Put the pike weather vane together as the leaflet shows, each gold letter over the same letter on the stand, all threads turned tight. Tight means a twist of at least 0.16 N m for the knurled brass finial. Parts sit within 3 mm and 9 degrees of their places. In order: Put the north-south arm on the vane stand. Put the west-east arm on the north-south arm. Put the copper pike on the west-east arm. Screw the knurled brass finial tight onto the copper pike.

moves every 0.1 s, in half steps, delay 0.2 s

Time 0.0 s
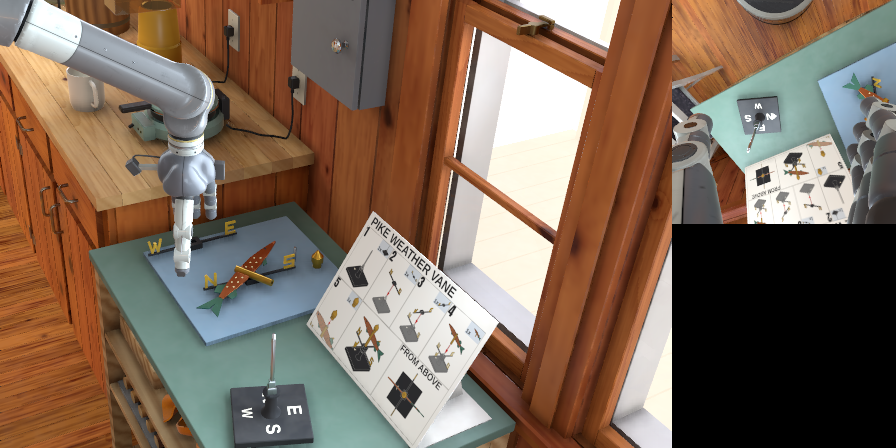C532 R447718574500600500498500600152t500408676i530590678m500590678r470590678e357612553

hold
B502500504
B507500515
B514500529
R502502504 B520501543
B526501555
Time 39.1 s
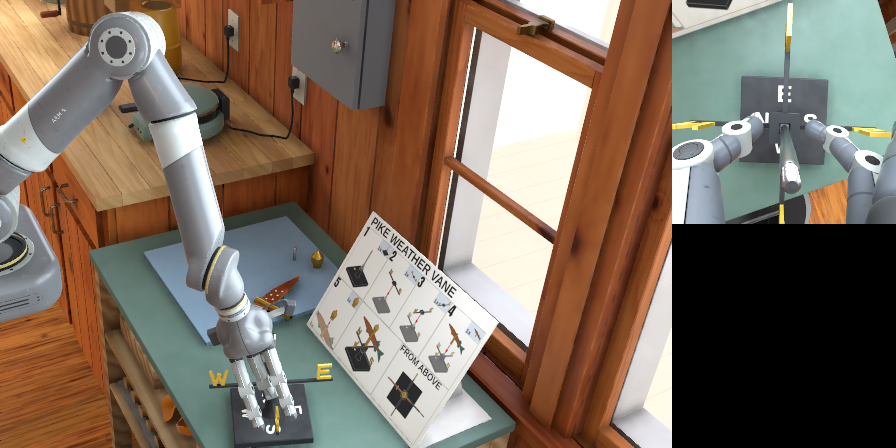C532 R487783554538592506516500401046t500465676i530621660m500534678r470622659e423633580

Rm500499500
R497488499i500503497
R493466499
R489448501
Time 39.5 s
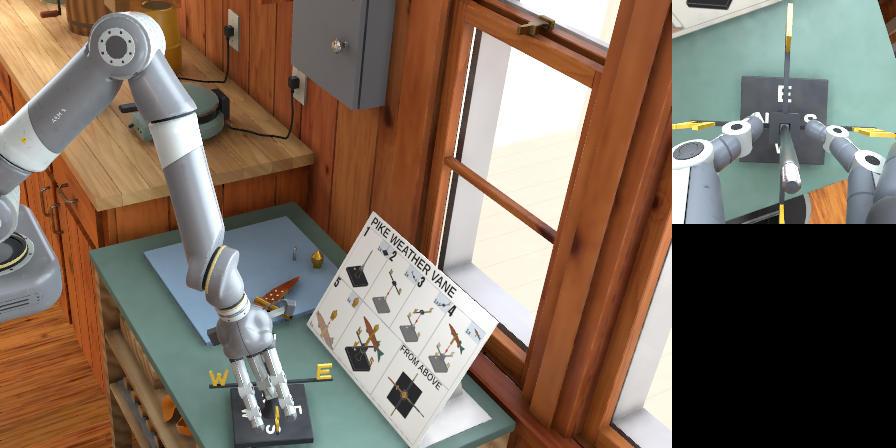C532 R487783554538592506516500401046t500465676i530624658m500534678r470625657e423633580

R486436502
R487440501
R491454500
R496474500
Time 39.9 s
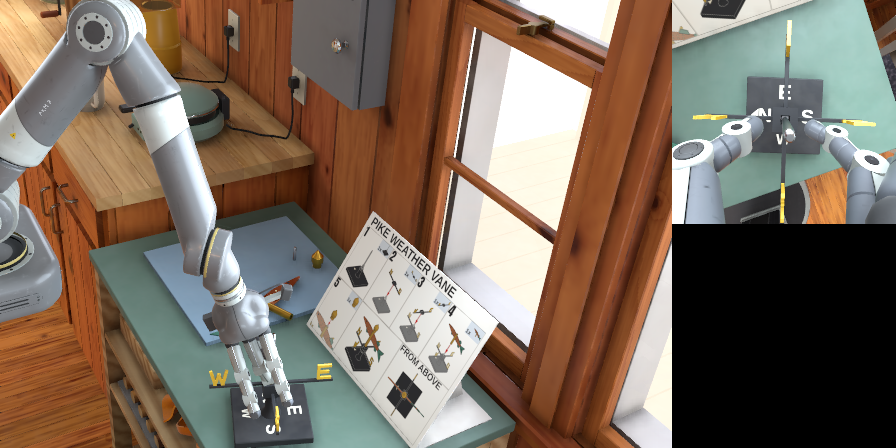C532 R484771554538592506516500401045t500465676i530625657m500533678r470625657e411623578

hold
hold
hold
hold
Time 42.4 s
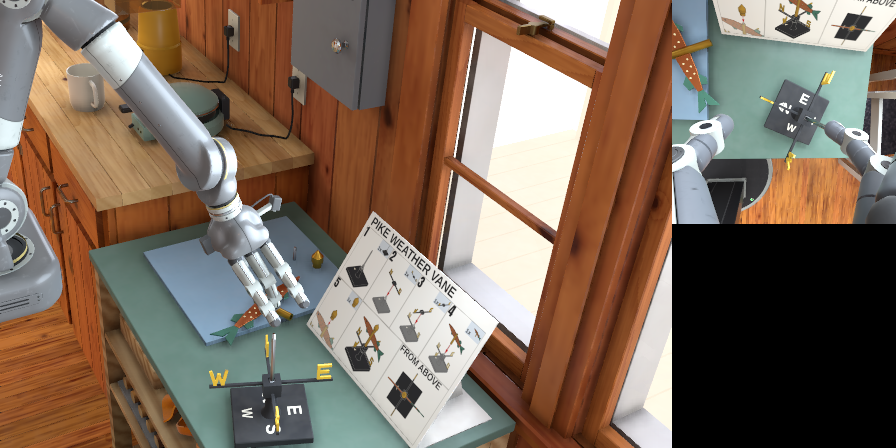C532 R479744574532595506560484422096t500434676i530625657m500553678r470625657e384612583

R498518538484446503500t500510499m500487485
R500516538486446502500t500510500m500489486
R498516534486446502500t500510500m500497493
R496518535485448505500t500511494m500498496
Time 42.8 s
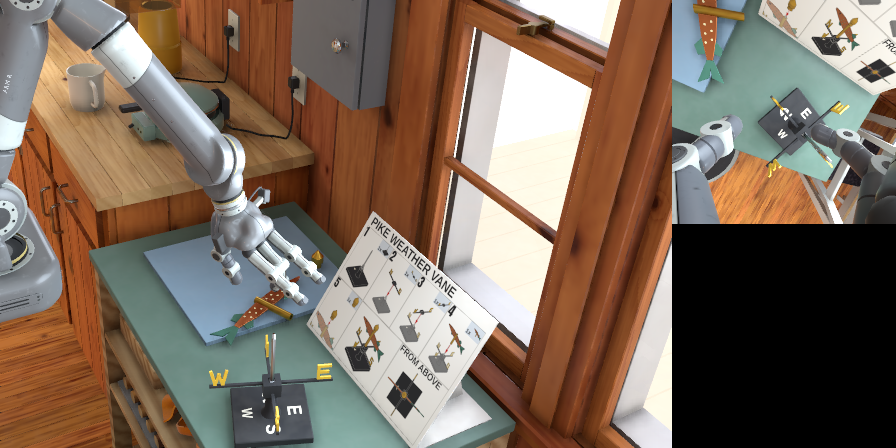C532 R478748582528596505587477457068t500444676i530625657m500535664r470625657e387613585

R499520536486448504500t500512489
R499520536486446504500t500512485
R498520534486446504500t500510492i500499501m500497499r500499501
R499518536488444503500t500507501i500495504m500490497r500497503
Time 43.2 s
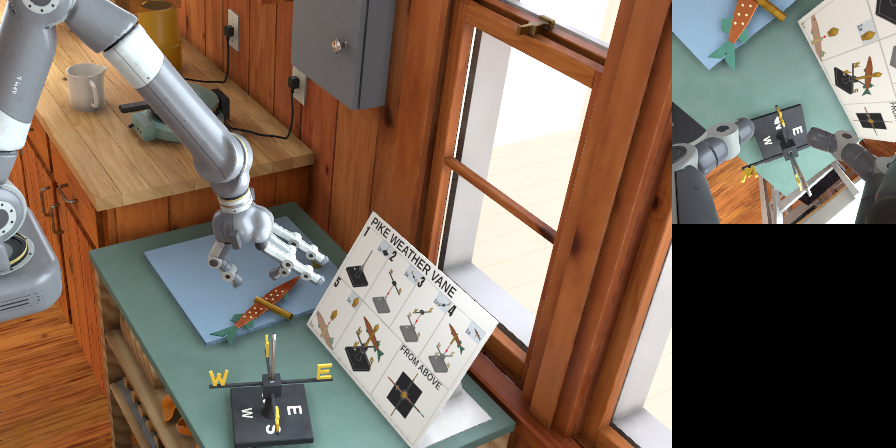C532 R477752589523597505597477493053t500458668i530625657m500533660r470625657e390615587

R499520536490444502500t500497503i500501500m500501500r500500499
R498520534490446502500t500499496r500501499
R498518534490446502500t500500493
R499520536491446504500i500501499
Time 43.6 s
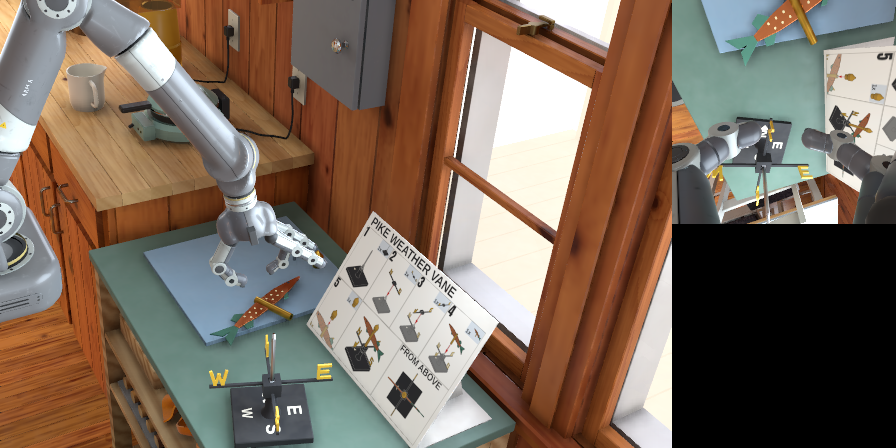C532 R477757598518598505589481542045t500463663i530624658m500531659r470624658e396617589

R498520534491446504500t500500498
R498520534491444504500
R498520534493444503500e521514512
R498522534493446503500
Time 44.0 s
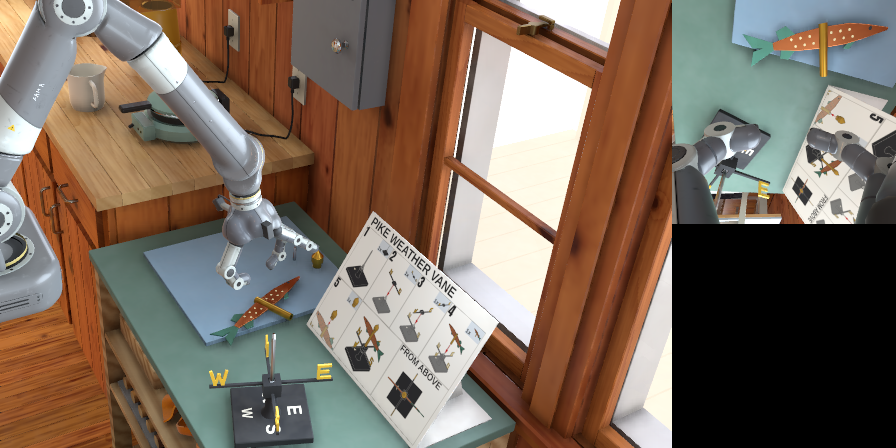C532 R476761605513599504563488577046t500464658i530624657m500533660r470625657e401620591

R499522536495446503500
R500522533495444504500
R499522531495444504500
R497524532495446504500
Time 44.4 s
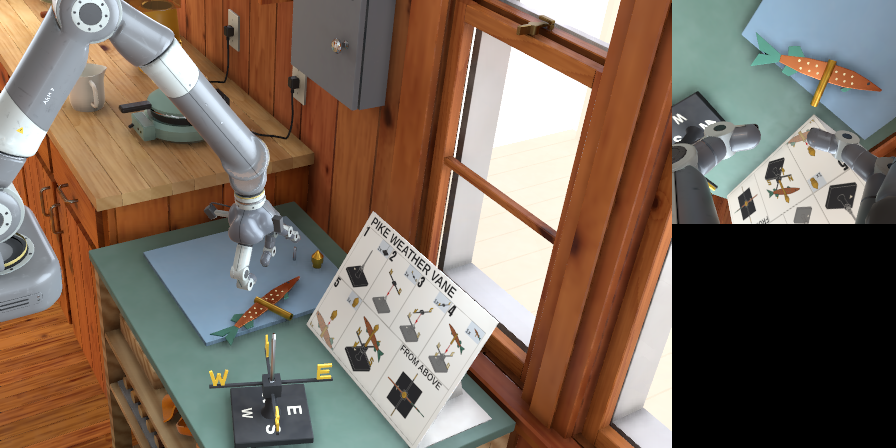C532 R476766613509600504525494597046t500464658i530625657m500533660r470625657e406624593

R498524534497444503500
R499526531497444503500
R500526529497446503500
R500528529500444504500
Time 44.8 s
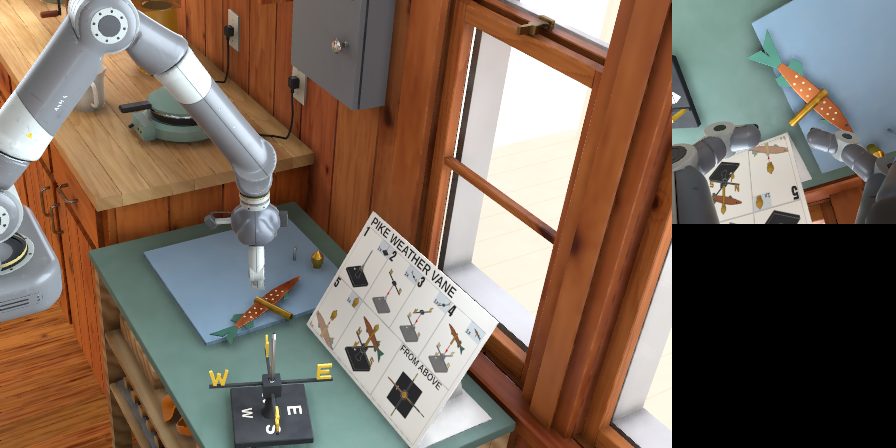C532 R475772620504600503482498598046t500464658i530625657m500533660r470625657e412628594

R499528527500444504500
R499530527500444504500
R499538527500446504500
R499546527502448504500
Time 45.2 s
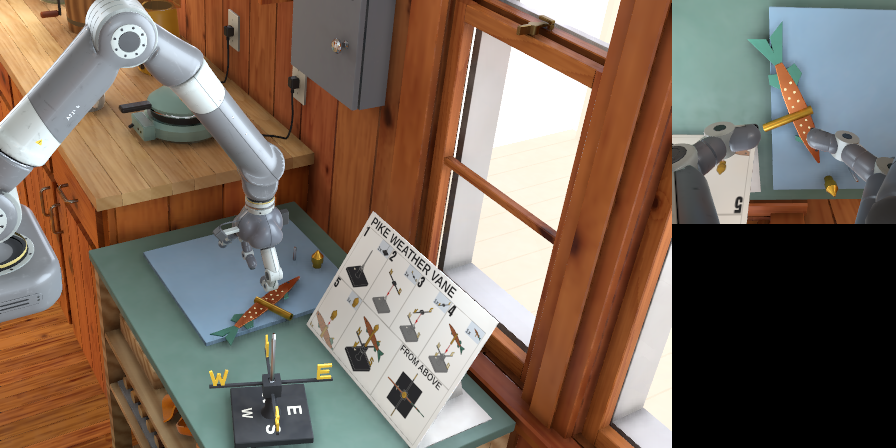C532 R475778626499600503442497581046t500464658i530625657m500533660r470625657e420634593

R499554522501458502500
R498562519501470502500
R498554514503484501500e525536517
R500538504e515524513
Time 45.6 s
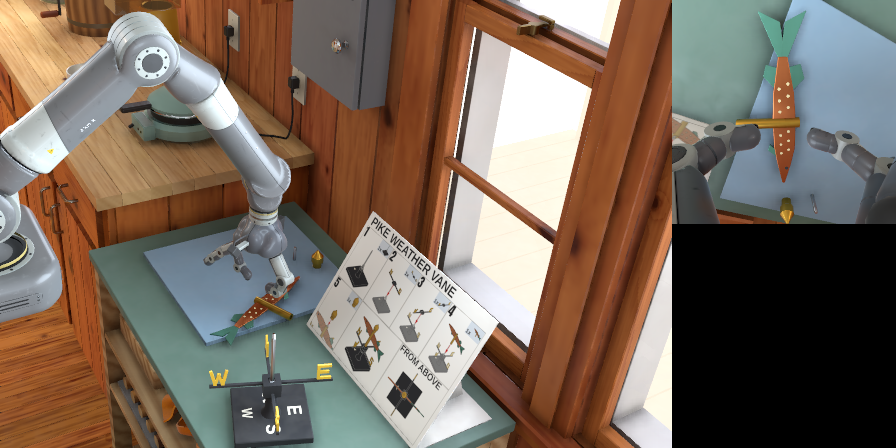C532 R474790632495600502419495558046t500464658i530625657m500533660r470625657e428643595

R500518500e507510506
Re503502501
hold
hold
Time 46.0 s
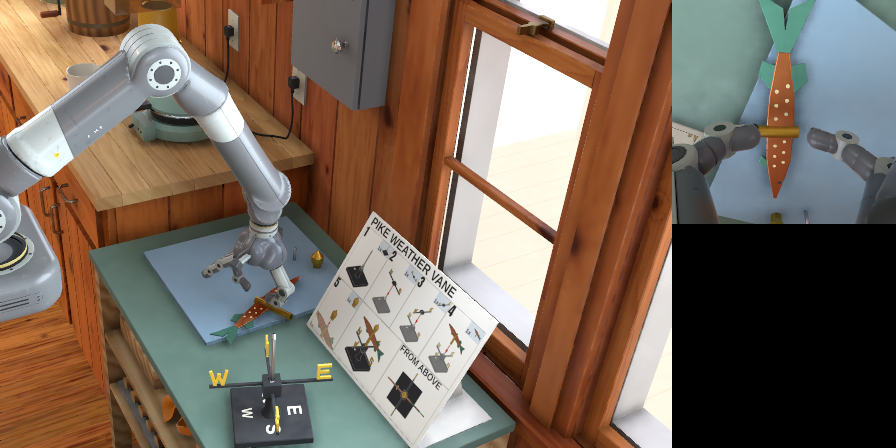C532 R474795632495600503417495556046t500464658i530625657m500533660r470625657e430646597

R500516500
R500534500
R500540500
R502534499500500500500
R499526498
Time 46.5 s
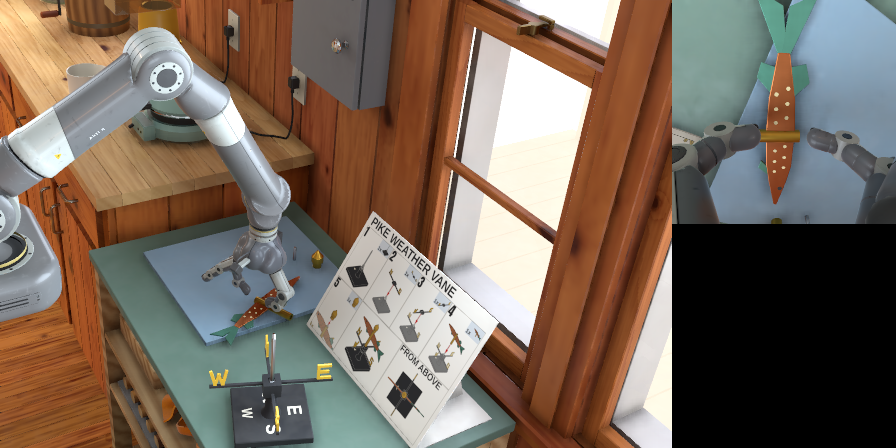C532 R474800632495600503418494556046t500464658i530625657m500533660r470625657e433650598

R499520498
R500512500
hold
hold
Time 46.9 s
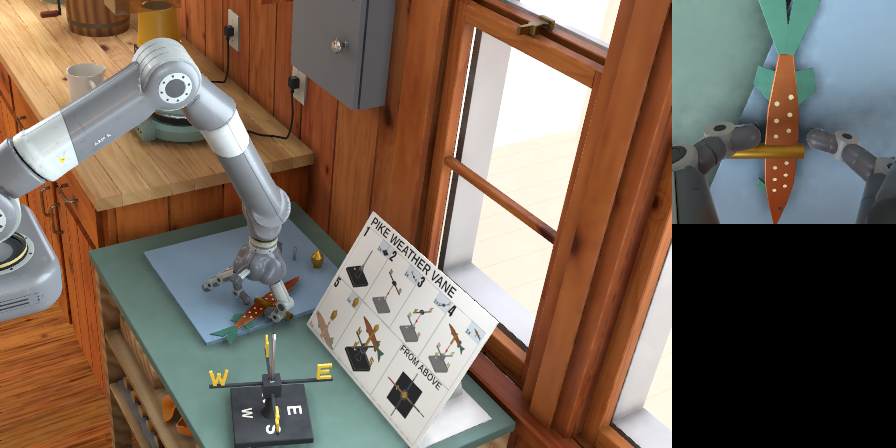C532 R474806632495600503418494556046t500464658i530625657m500533660r470625657e435653599

hold
R500500500t500503500m500495500
hold
Rt500504500m500495500
Rt500506500m500495500
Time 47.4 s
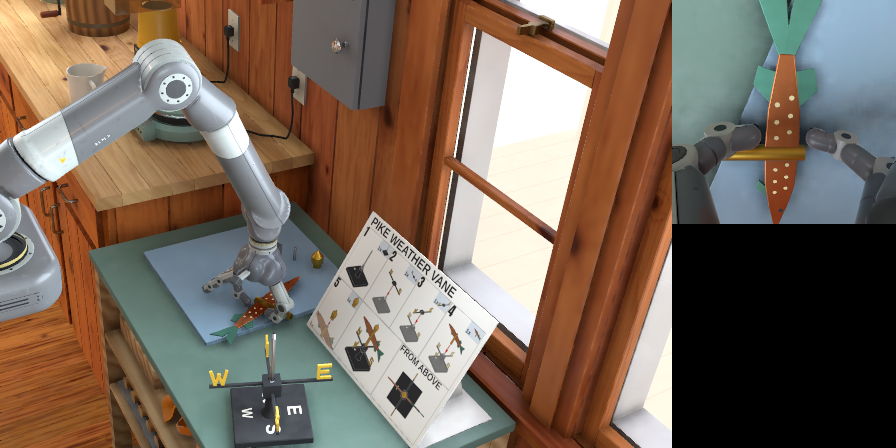C532 R475806632495600503418495556041t500466657i530625657m500530660r470625657e435653599

Rm500495500
Rt500504500m500495500
Rt500498500m500495500
Rt500500499i500499501m500497499r500499501
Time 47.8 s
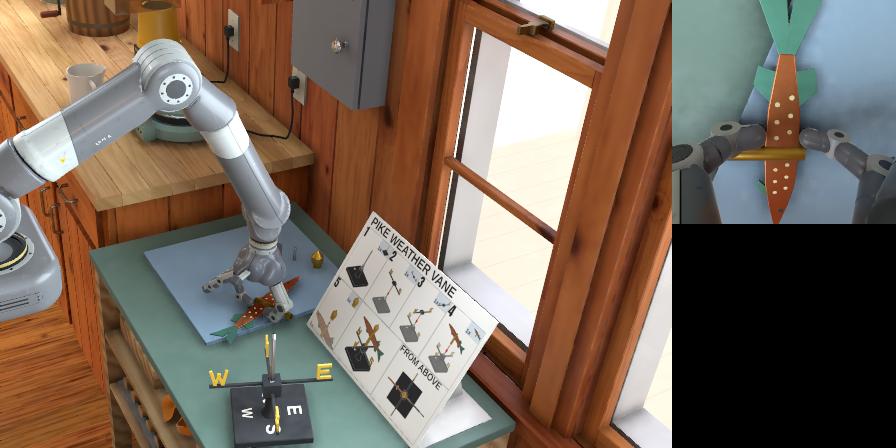C532 R474806632495600503418494556031t500470658i530625657m500525660r470625657e435653599

Rt500503498i500495505m500494497r500495504
Rt500506498i500493506m500492496r500493506
Ri500493506r500493506
R502496499t500506499i500492506m500491497r500492506
R500494500i500492506r500492506
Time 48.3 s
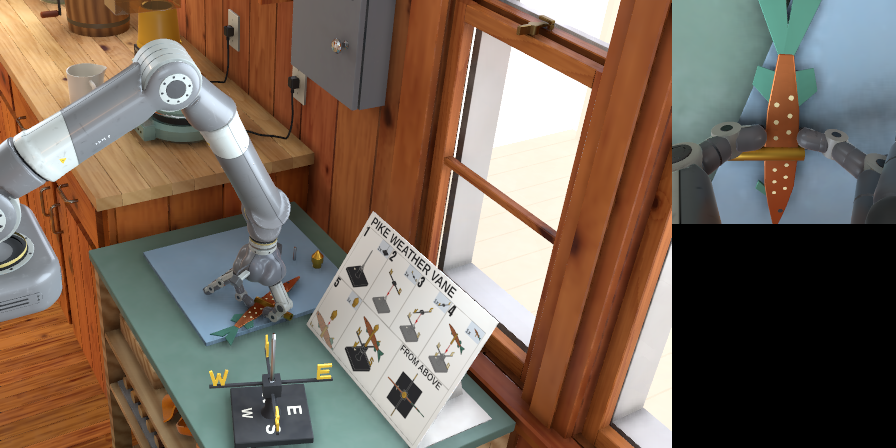C532 R474806632495600503418494556029t500471657i530619662m500523659r470620661e435653599

R500494500i500492506m500492497r500492506
R500496500i500492505m500493497r500492505
R500496500
R500494500t500506498i500496502m500491496
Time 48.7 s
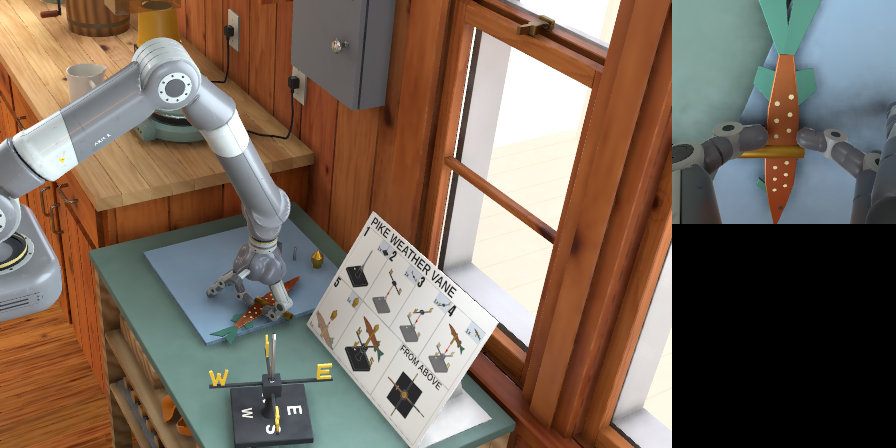C532 R474805632495600503418494556028t500472658i530609669m500523660r470609669e435652599

Ri500495503m500490496r500495503
Rt500507497i500494503r500494503
hold
Ri500495502m500489495r500496502
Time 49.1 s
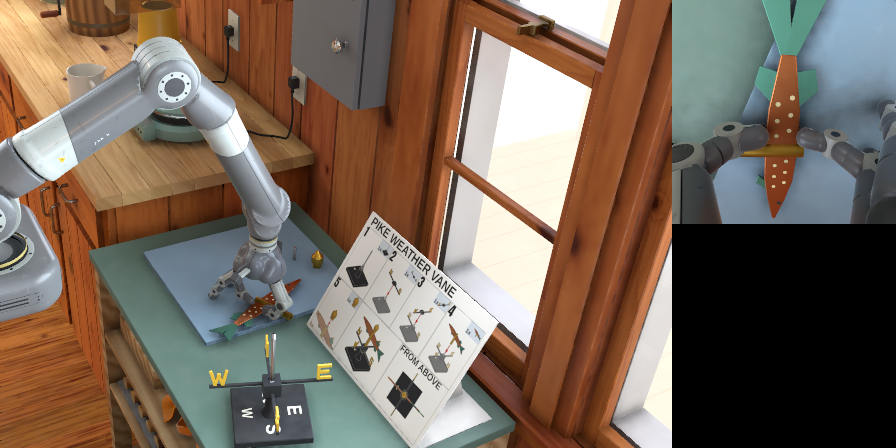C532 R474804632495600503418494556027t500472658i530602673m500523660r470602673e434652599

Rt500509496i500498501m500486494r500498501
R500496500i500502499m500485493r500501499
R500492500t500510496i500504498m500484493r500503498
R500488500i500505498m500483491r500504498
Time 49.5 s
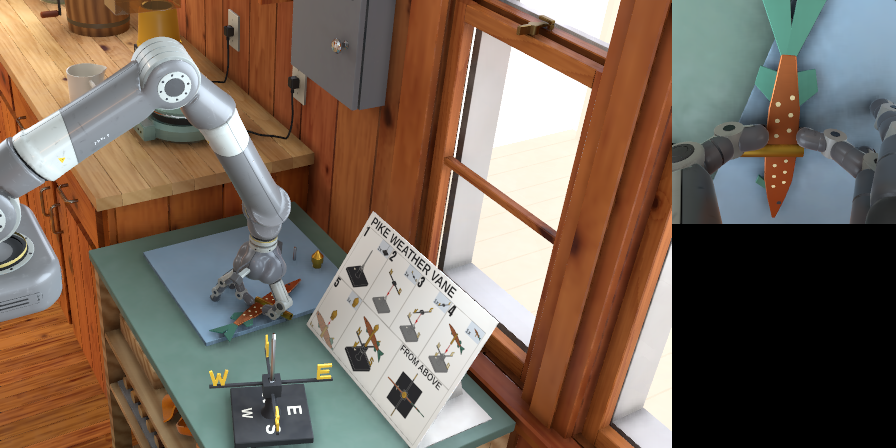C532 R474804632495600503418494556027t500473658i530599674m500523661r470600674e434652599

R500488500t500511495i500503498
R500486500m500482490r500502499
R500484500
R500482500t500512494m500480489r500499500
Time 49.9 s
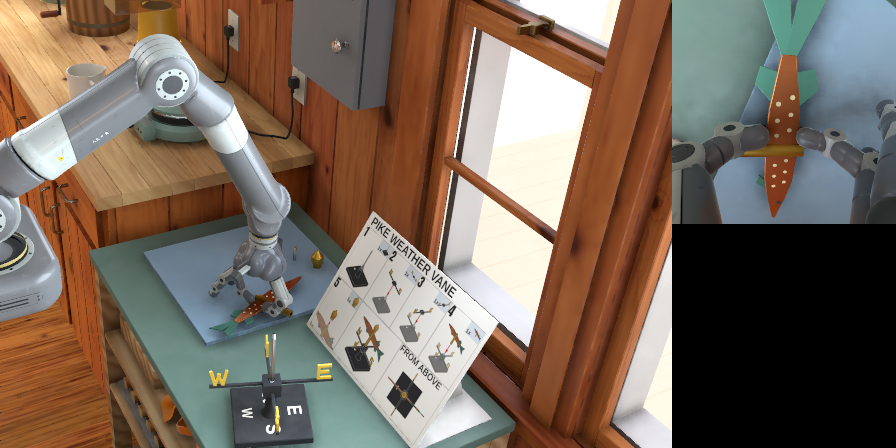C532 R475802632495600503418494556026t500473658i530603672m500523661r470604672e433650598

R500486500i500499501
Rt500513494i500498501m500479488r500498501
hold
Rt500514493i500497501m500477487r500498501
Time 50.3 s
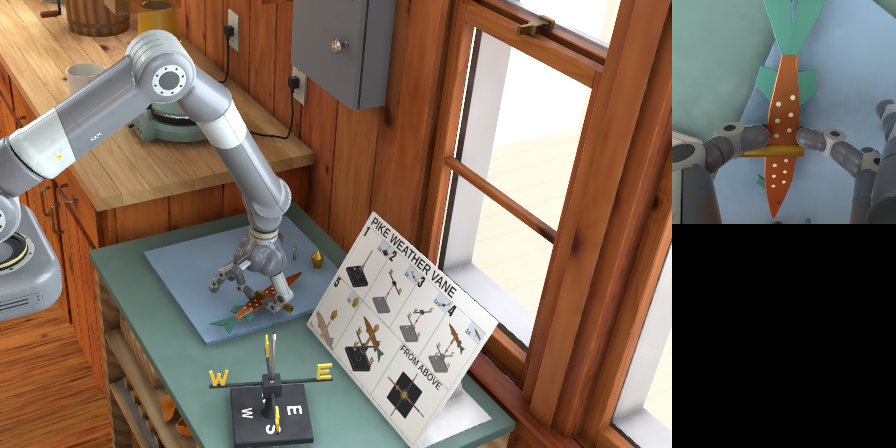C532 R475799632495600503418494556026t500473658i530602673m500523661r470602672e432649598

Ri500497501m500477486r500497502
R500486500
R499466498t500515492i500498501m500475485r500497502
R498438496504504498500
R500414491512510497500t500516492i500497502m500474484r500497501
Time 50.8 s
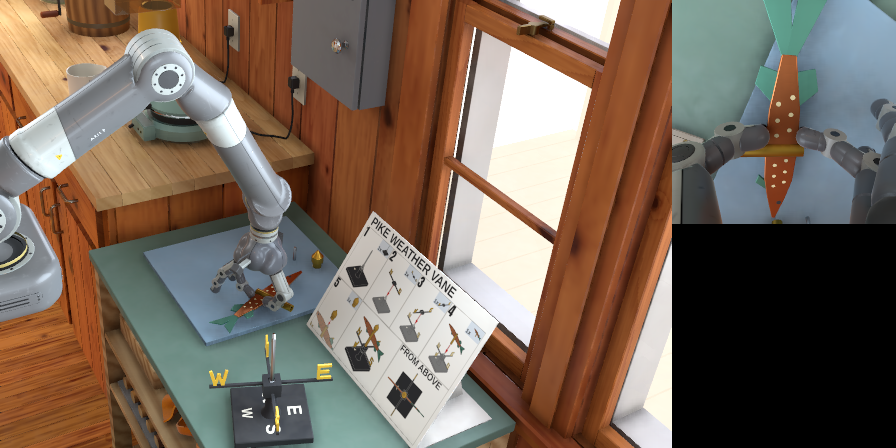C532 R475796632495600503418494556026t500473658i530599674m500523661r470599674e431646597

R501406484519518493500
R499416478527526492500e456438423
R499428478532528492500i500498501r500499501e458448414
R501440478531524495500e468462411
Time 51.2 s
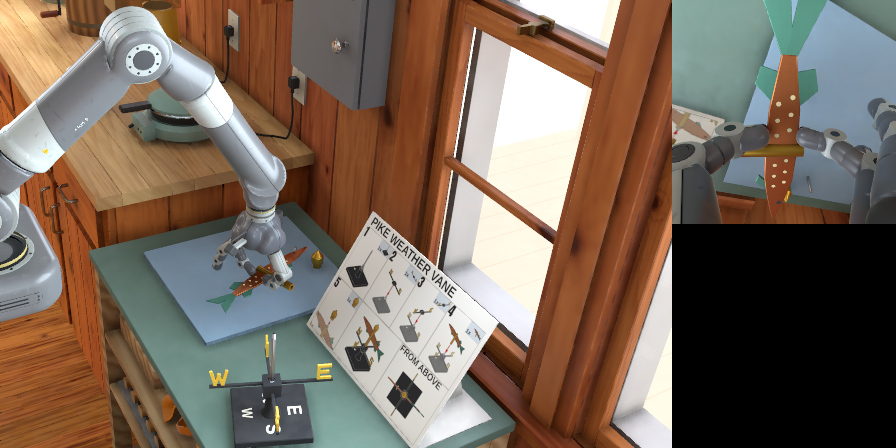C532 R475777629501599517425490566026t500473658i530596676m500523661r470596676e422632584

R502448475529520496500e476474414
R502454475527518496500
R500458476526518499500
R501460473526516499500
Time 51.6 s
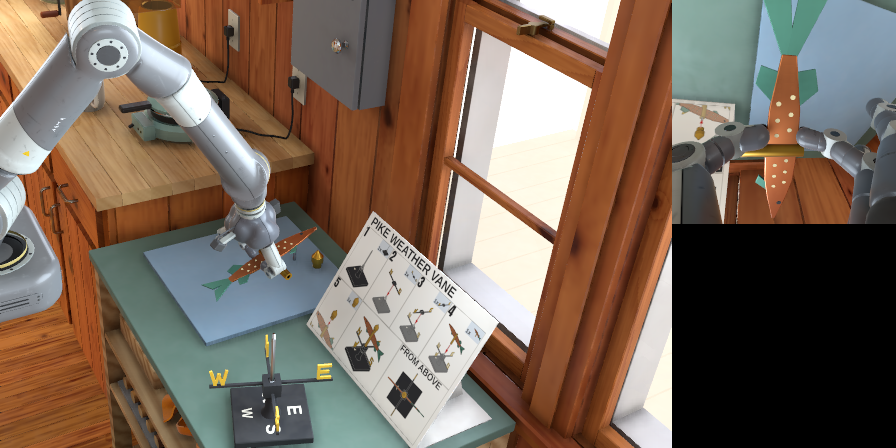C532 R475765625510593536436478574026t500473658i530595676m500523661r470595676e415625565

R503464472524516500500
R502466471525516502500
R502466471527516501500
R501468464527514501500
